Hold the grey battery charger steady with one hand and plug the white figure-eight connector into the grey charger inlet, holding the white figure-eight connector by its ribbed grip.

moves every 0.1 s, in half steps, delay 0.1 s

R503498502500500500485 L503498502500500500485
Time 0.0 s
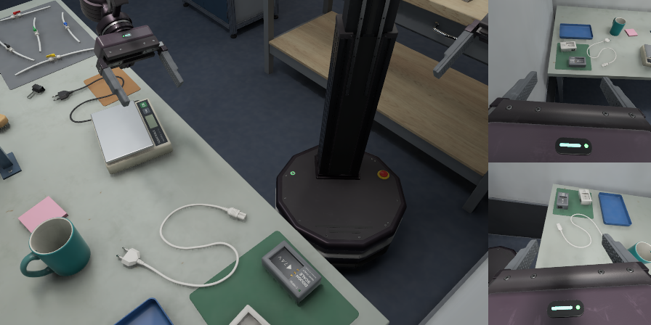C549 R453613394549555432428481433110e460514470 L579591357433555451442502581110e683594414

R512506491 L495510504499502502500
R525522474501504498500 L480528503495504504500
R539534454501506498500 L467544501491508506500
R550540440501506498500 L458552499490510507500
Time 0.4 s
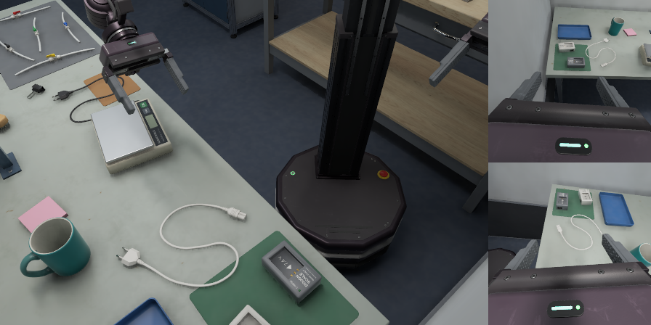C549 R459619386548555431426482435096e458516468 L573598357429551451446504584095e682599418

R556542435504506498500 L454556498490512507500
R559540434506506499500 L451554499488512506500
R561538435504506501500 L451550496488514506500
R562536437506506502500 L449550495491514506500
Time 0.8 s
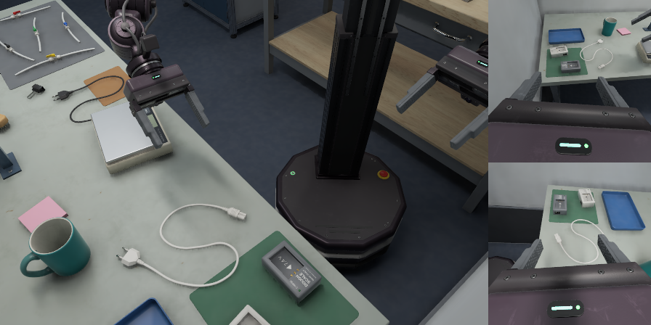C549 R470627372546556431424485437095e454525463 L564608356423545455453508588095e677607424

R562532437509506502500 L449548492493514502500
R565532436509504502500 L450546490493516502500
R559530441510504503500 L453540490494516501500
R547524453509504504500e484626521 L460532490496514499500
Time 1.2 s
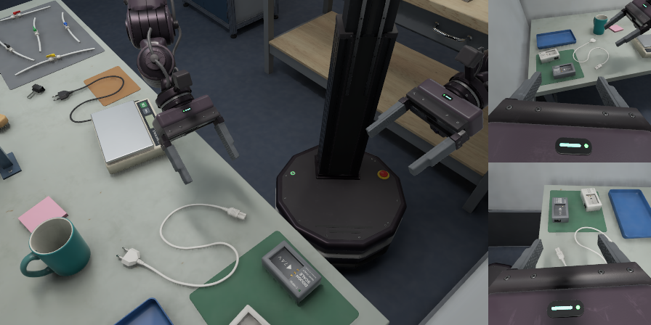C549 R483635358543561434422489439095e450542462 L552619354418542462463512592095e670610422

R540518460508504503500e497654530 L465528494496514499500
R547520457510502503500e516670505 L462530491495516496500
R557528450514500505500 L455536487496518495500
R567534443518500506500 L449540482496520492500
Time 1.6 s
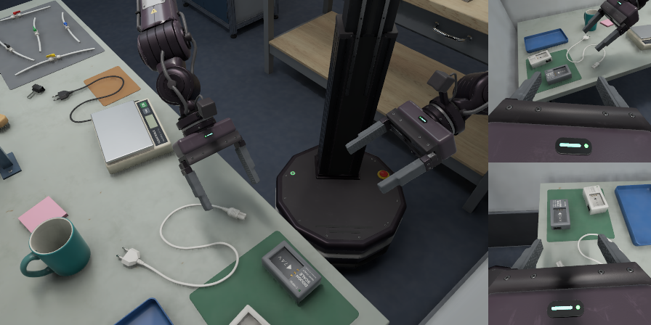C549 R493641347540567438421491440095e453575463 L542626351415543471475516596095e661610416

R569540441522500507500 L447544481494524491500e437488453
R565546446524500508500 L448544483494526488500
R559548451526498509500 L449544485496526485500
R547542463521498508500 L458536489495524484500
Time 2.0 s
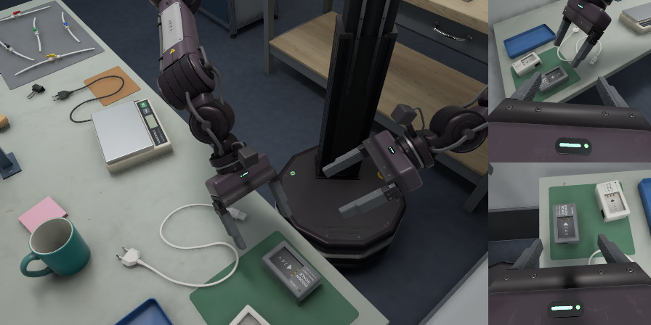C549 R508652333536580453422499438095e465591441 L529638346415551487498521598095e647606405

R534532475512498504500 L472528494495518486500
R517520490505500504500 L487516498497512490500
R506506499 L496504502
R503498502
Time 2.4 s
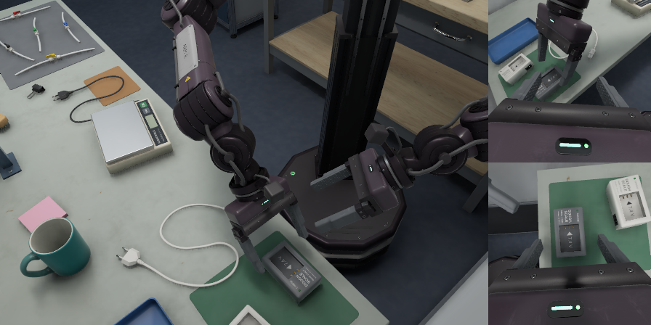C549 R511656330535583456422500437095e470593434 L526641345417556493507523597095e640601399

hold
hold
hold
hold
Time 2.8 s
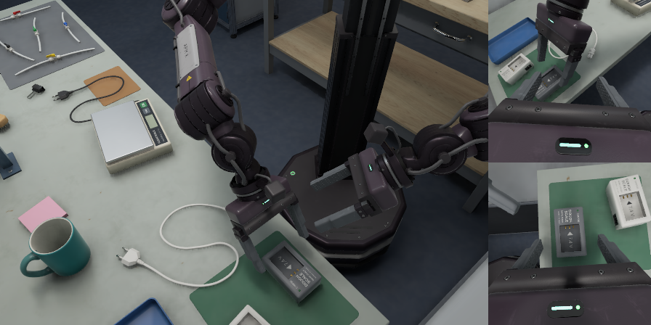C549 R511656330535583456422500438095e470594434 L526641345417556493507522597095e640601399

R500496503 L503496502
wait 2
R503498502
hold
R503502502
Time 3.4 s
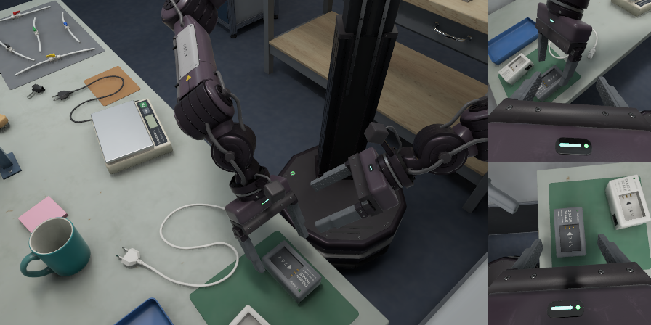C549 R511656330535583456422500438095e470594434 L526641345417556493506523597095e640601399

R500524503503500502500
R498548506506500505488
R499548504
R500536503
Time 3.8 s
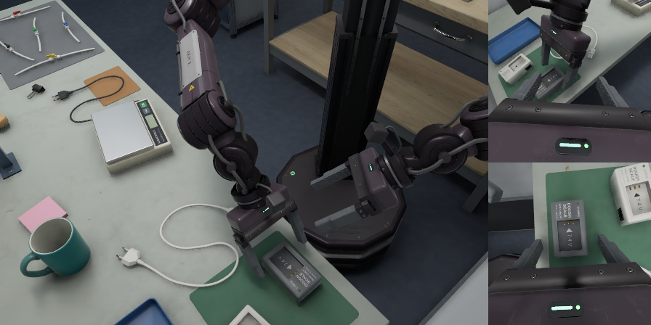C549 R510664331533585459422500438095e472595432 L526641345417556493506522597095e640601399

R502518504
R502504504
L502498504
hold
hold
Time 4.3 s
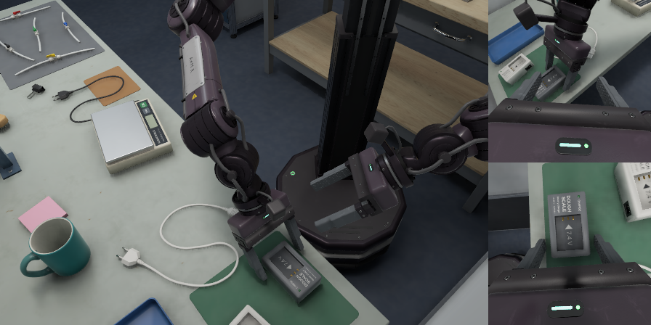C549 R511667331533585458422500438083e472596432 L526641345417556493506523597095e640601399

hold
hold
hold
R503496502
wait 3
R500498503500500500460
R500498503500500500460
R502498501500500500460
hold
hold
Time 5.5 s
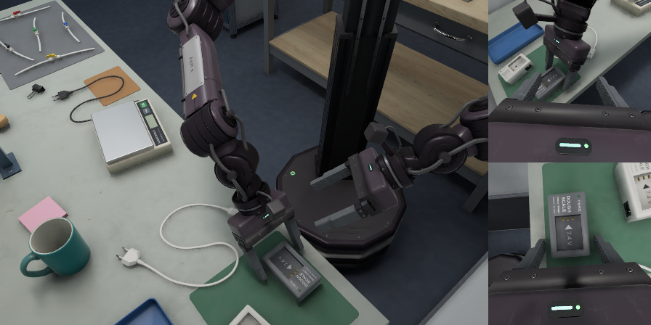C549 R511667331533585459422500438079e472596432 L526641345417556493506523597095e640601399

R502498504500500500460
R502498504500500500460
R502496504500500500490
R502496504500500500490
R502498501500500500490
R502498501
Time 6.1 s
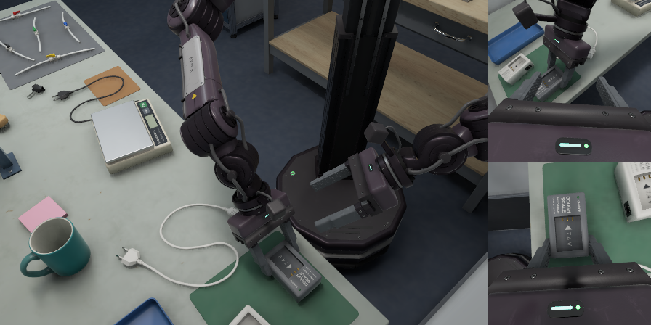C549 R511667331533585459422500438060e472596432 L526641345417556493506523597095e640601399

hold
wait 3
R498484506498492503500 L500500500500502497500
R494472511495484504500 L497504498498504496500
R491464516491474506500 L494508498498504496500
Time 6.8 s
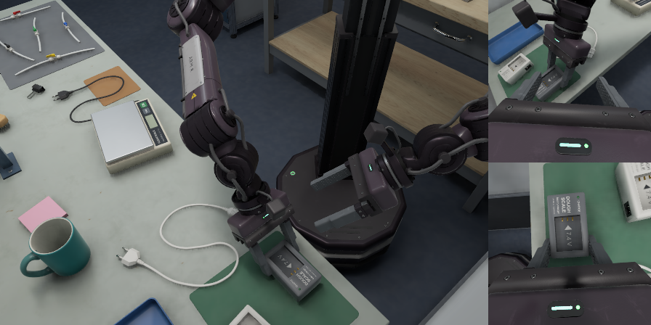C549 R510664332534585459426498433060e471594433 L525642344418557493508523597095e639600398

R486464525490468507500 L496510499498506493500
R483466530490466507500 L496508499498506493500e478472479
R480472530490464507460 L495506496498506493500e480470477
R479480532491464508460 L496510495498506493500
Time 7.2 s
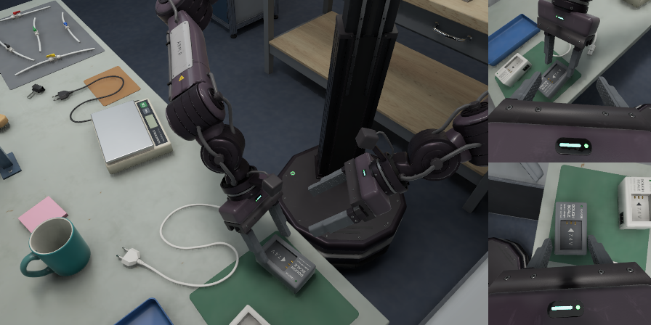C549 R506658337539584462446488417057e465589437 L524644343421561496514524596095e635595395

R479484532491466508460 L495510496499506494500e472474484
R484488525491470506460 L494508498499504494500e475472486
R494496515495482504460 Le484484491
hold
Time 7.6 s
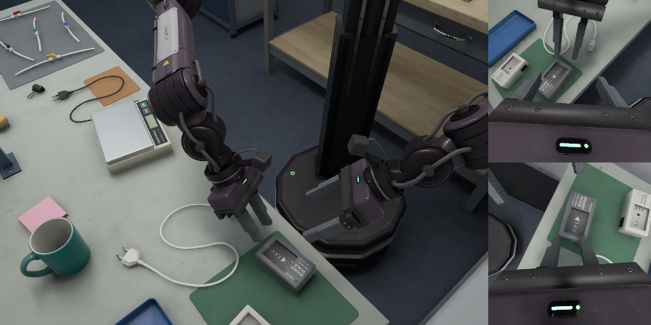C549 R502656342543583466464481409019e462585439 L522646342423564498518524596095e632591393

hold
R510498493504510498540 L503498502
R516500485508520496540
R522502477512526494540
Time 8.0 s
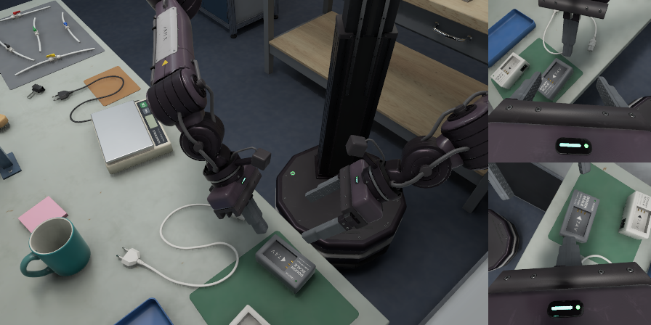C549 R503656341542584465460483410000e463587437 L522646342423564498518524596095e632591393

R526504472514532495540
R530502470515534494540
R526502472515532494540
R521500478511526496540
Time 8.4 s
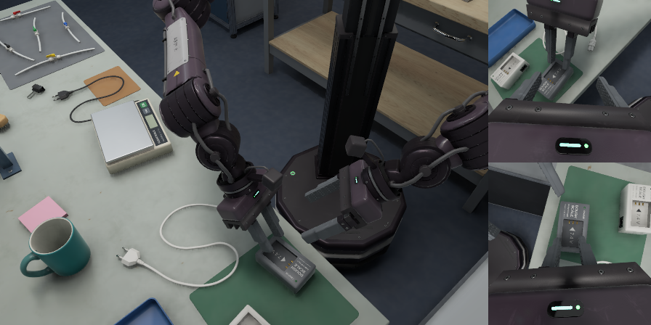C549 R508657334538585465439495421044e469590430 L522647342423564498518524596095e632591393

R516498485507520498540
R509498494504510498529
R503498500
hold
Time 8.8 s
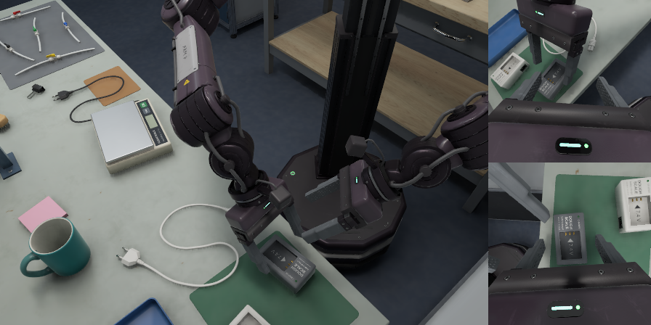C549 R511657331536586465430500428094e471591428 L522646342423564498518524596095e632591393

hold
R503522502
R503546502500500500488
R503548502
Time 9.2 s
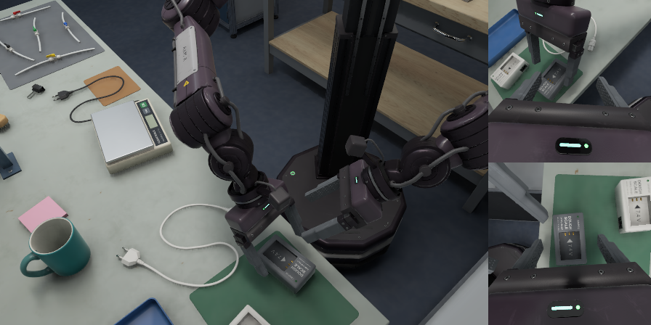C549 R511661331536586465430500428094e472592428 L522646343423564498518524596095e632591393

R500532503
R500516503
hold
hold
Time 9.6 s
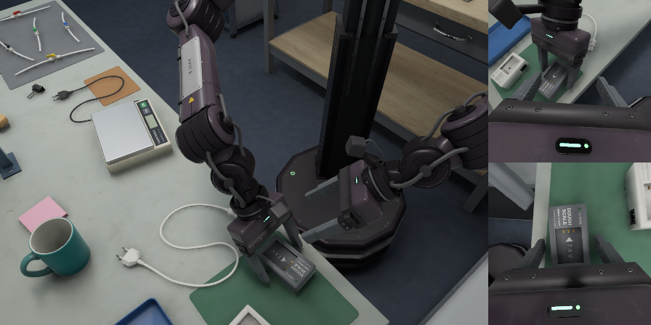C549 R511667331536586465430500428082e474593428 L522646343423564498518524596095e632591393

hold
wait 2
R502498504499500502460
R502498504499500502460
R503498502500500500460
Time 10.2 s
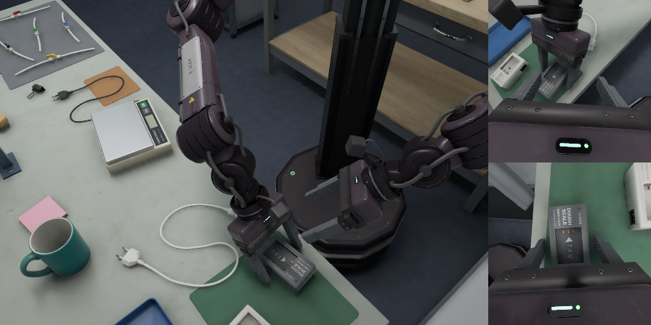C549 R511667331536586465430500428074e473593428 L522646342423564498518524596095e632591393

hold
R502498501500500500460
R503498502500500500490
R502498504500500500490
R502498504500500500490
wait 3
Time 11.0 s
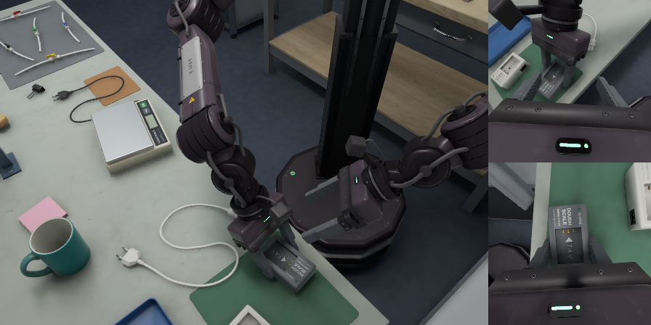C549 R511667331536586465430500428060e473593428 L522646343423564498518524596095e632591393

R502498501
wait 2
R500484507496494502500 L500498503500502500500
R496468512494486505500 L499500502498502499500
R490458520488476509500 L499500502498504499500e489482492
R486458529486470509500 L502500501498504499500e491478488
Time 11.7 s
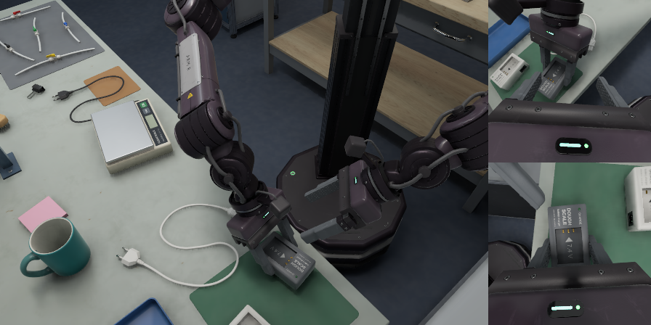C549 R510662333536586465438494421060e470591430 L522647342424565499520524595095e631590392

R483464537486468509500 L502500501497504498500e489482492
R484470538486466509500 L502500501496504499500e488484493
R485480536486466509500 L499502502497504500500e485484494
R486488532487468510500 L500502500498504499500e485484494
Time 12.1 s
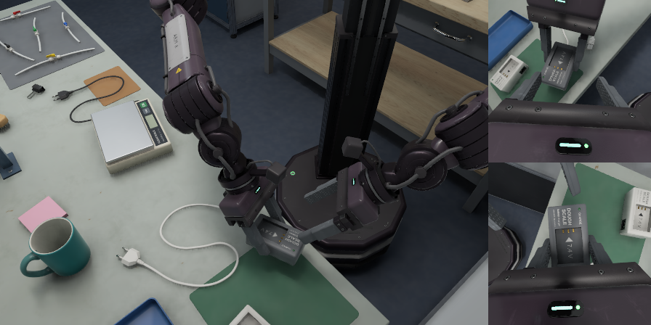C549 R506656340539585465458482411060e463586437 L521647342424565500522526594095e630587390

R490498523488474509500 L500500503498504499500e485486494
R495502514491482506500 L500498503e488488496
R500500507 L502500501
L503500502498500499500
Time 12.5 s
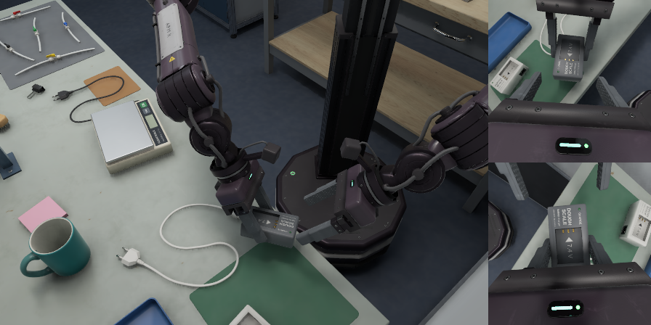C549 R504656344540585465475473407060e461584440 L521648342425566501525527593095e629585389

R500498503
hold
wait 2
L504498505
hold
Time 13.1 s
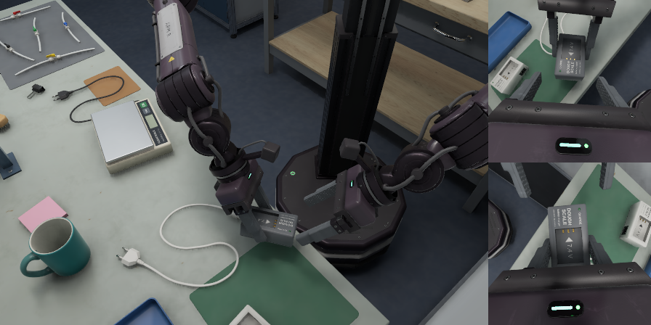C549 R504657344540585465475473407060e461584440 L521648342425566501525527593095e629585389

hold
hold
L486508505
L471520506e453488500
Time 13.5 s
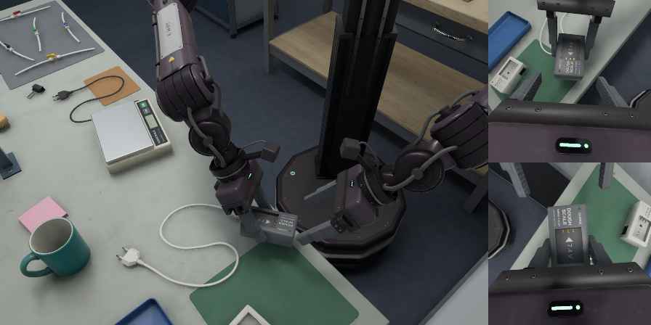C549 R504656344540585465475473407060e461584440 L520649342425566501525527593095e628585390

L462526507e442486501
L462526504500500500484e434486508
L469524504e436490512
R503496502 L480516503e450494513
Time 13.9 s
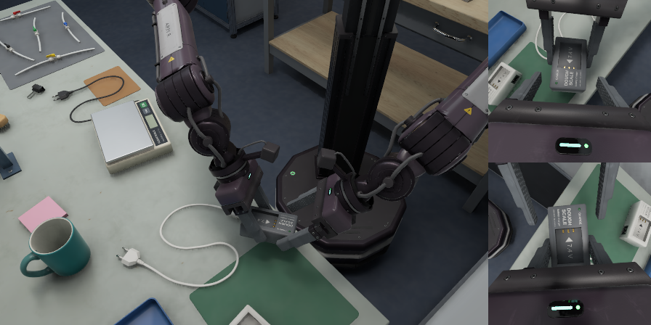C549 R503657344540585465475473407060e461584440 L511655343425566501525526593093e616582391

L493506502
hold
hold
L504498505500500500460
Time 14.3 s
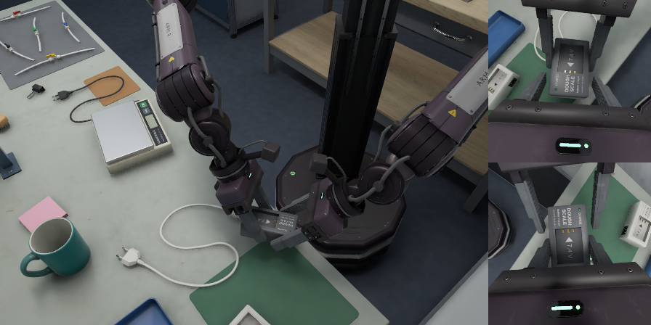C549 R504656344540585465475473407060e461584440 L510656342425566501525527593072e614582392

L504498505500500500460
L504496505500500500460
L504496505500500500490
L504496505500502500490
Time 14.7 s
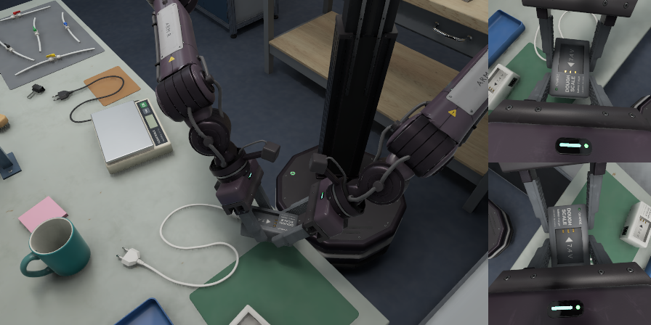C549 R504656344540585465475474407060e461584440 L510656342425566501525527593060e614582392

L504498505500502500490
hold
hold
L505496506500500500500
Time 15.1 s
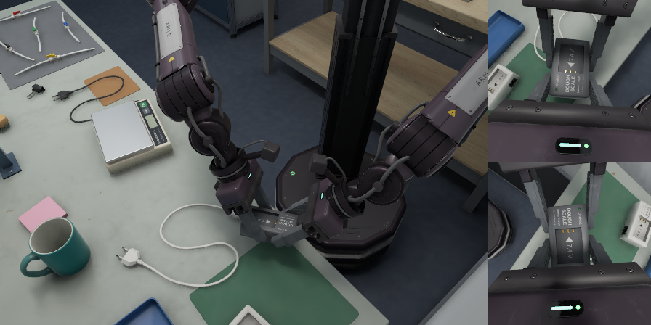C549 R504657344540585465475474407060e461584440 L510656342425566501525527593060e613582392

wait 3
R502498501499500502528
hold
R502498501
hold
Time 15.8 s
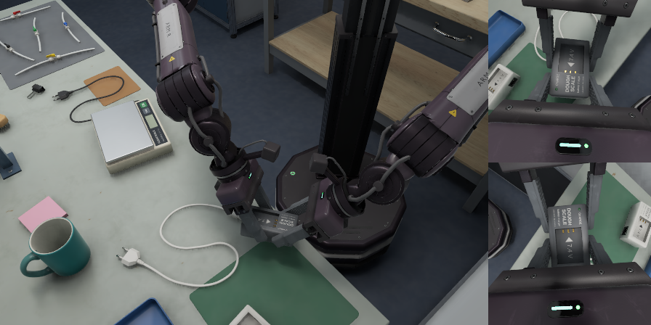C549 R504657344540585465475473407060e461584440 L510656342425566501525527593060e614582392

hold
hold
L503496502
hold
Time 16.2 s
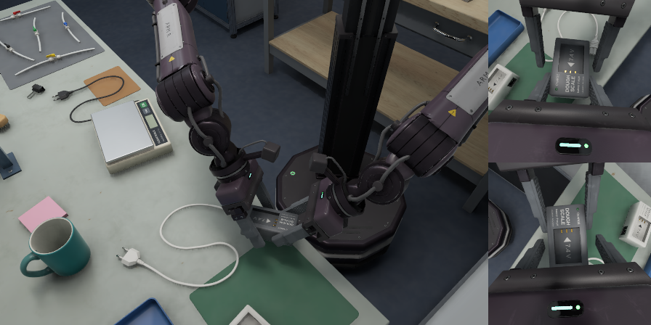C549 R504656344540585465475473407088e461584440 L510656343425566501525526593060e614582392

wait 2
R494476511503502500500
R482458521507506498500
R463468540515512494500 L506496502503498500500
R447494558522518491460 L507496500504496498500
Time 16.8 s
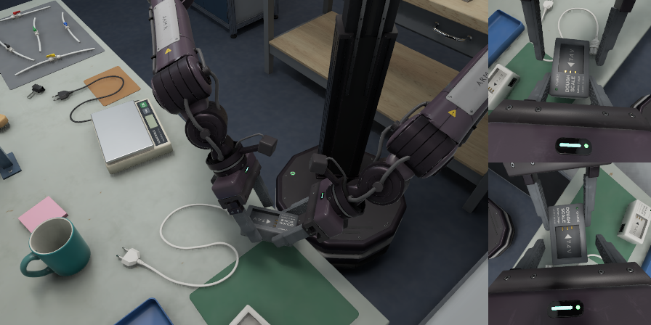C549 R499651348540586468470479407088e458580443 L510657342425567502525526593060e613582392

R441522563524520491460 L507496498504496498500
R446544559524518491460 L508496496504496498500
R466546539519514492500 L508498499504498498500e484488501
R486540522514510495500 L508498499504498498500e487486500
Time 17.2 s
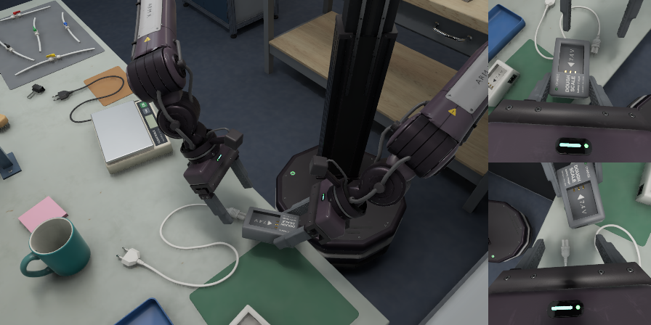C549 R488657359542587476458496410087e456578448 L511656341427568502523522595060e612580392

R497522510506506499464
hold
hold
hold
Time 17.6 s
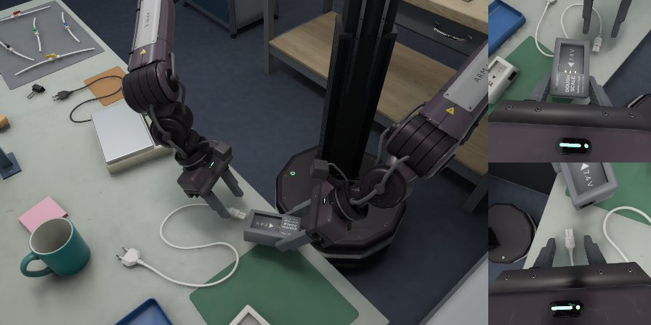C549 R487662361543588478454500411047e456579448 L511657341427568502523521595060e612579391

R502500501
hold
R503498502
hold
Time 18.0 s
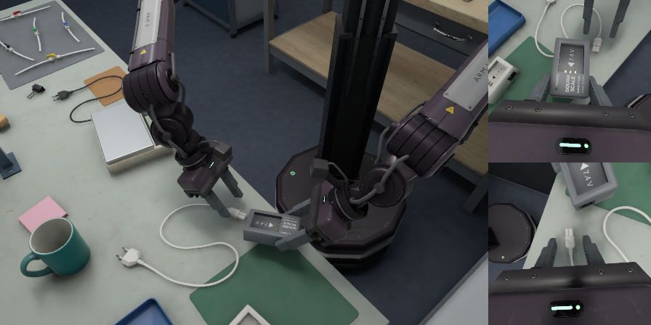C549 R487662361543588478454500411045e457579448 L511657341427568502523521595060e611579391

hold
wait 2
L504496505
L504494505
hold
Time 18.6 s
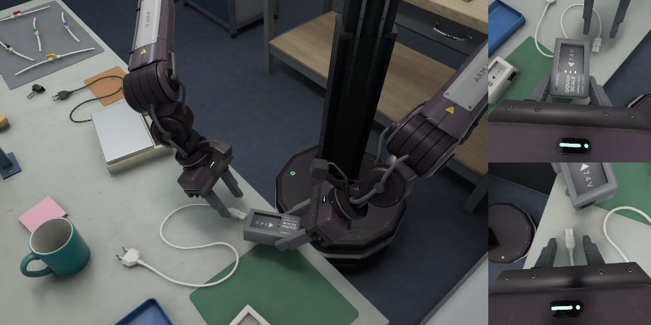C549 R487662361543588478454500411045e456579448 L511656341427568502523521595060e612579391

hold
hold
R500524503500500500491
R499548504
R501536506
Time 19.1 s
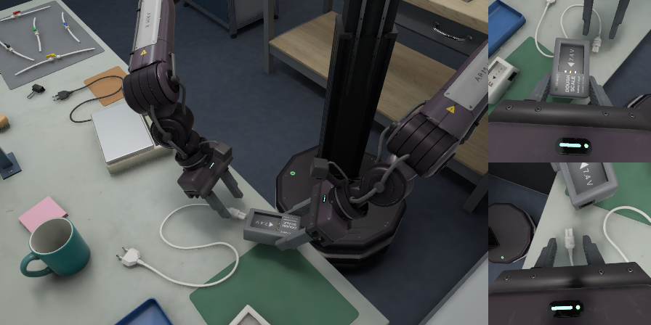C549 R487667361543588478454500411045e458582447 L511656341427568502523521595060e612579391

hold
hold
hold
hold
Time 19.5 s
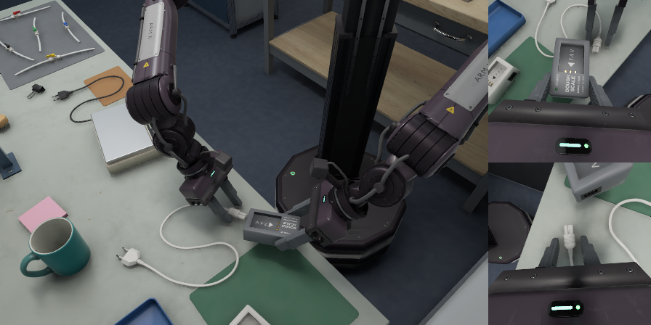C549 R487669361543588478454500411036e458582447 L511656341427568502523521595060e612579391

hold
R502498501500500500464
hold
hold
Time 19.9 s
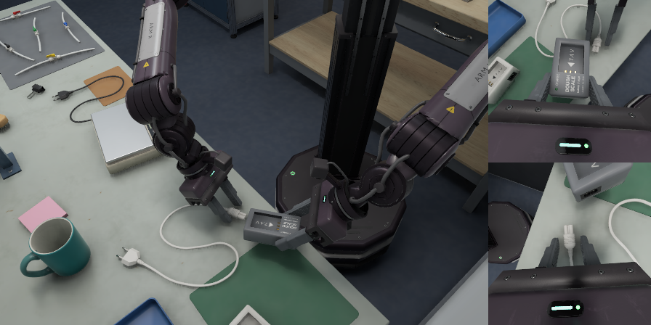C549 R487669361543588478454500411034e458582447 L511656341427568502523521595060e612579391

hold
hold
hold
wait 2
R498484499496496502500 L504498505
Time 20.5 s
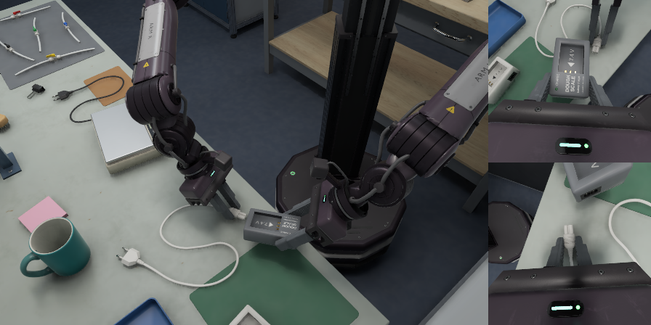C549 R487669361543588478455500411019e458582447 L511656341427568502523521595060e612579391

R495470494492490504500 L501498508502500501500
R486460485488484506500 L500498510
R480454477485480506500 L500498510
R482458471485480506500 L500496510501500498500
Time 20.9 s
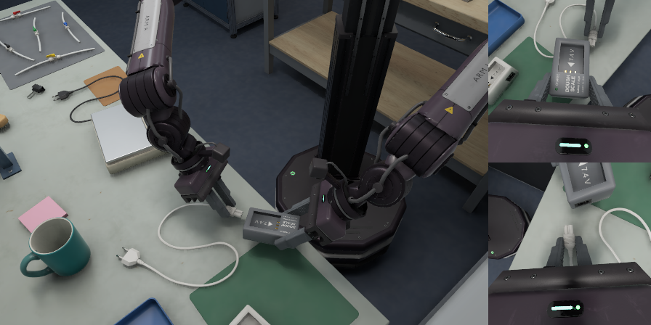C549 R484661357542587476465491407019e457579446 L511657342427568503523520595060e612580391

R487466470485480506500 L501496508
R501478478488484506500
R510490487492490504500
R515496494
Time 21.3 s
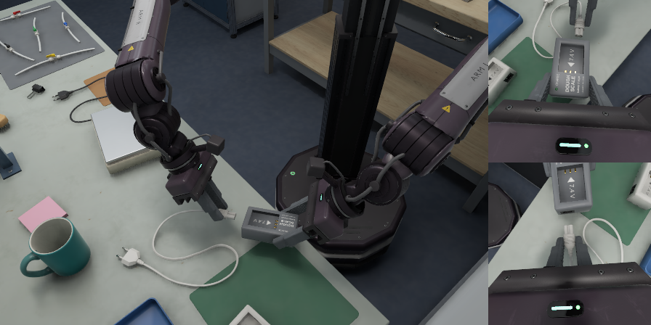C549 R483656352542587473477482405019e457578443 L510657342428569503523519595060e611579391

R514496498 L504496505
R512498501
hold
R502498504
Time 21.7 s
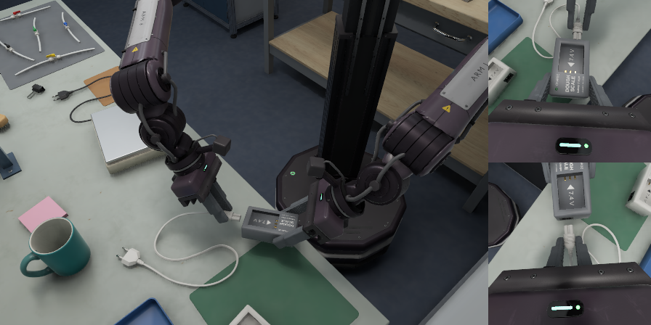C549 R484656351542587473477481405019e457578443 L510657342428569503523519595060e611579391

hold
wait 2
R509498502497498500500
R513498502
R512498504
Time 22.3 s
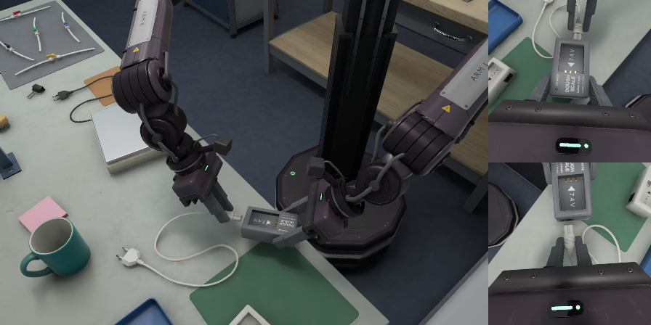C549 R486656351542586472478480405019e457579443 L510657342428569503523519595060e611579391

R509498502
hold
R503498502
hold
hold
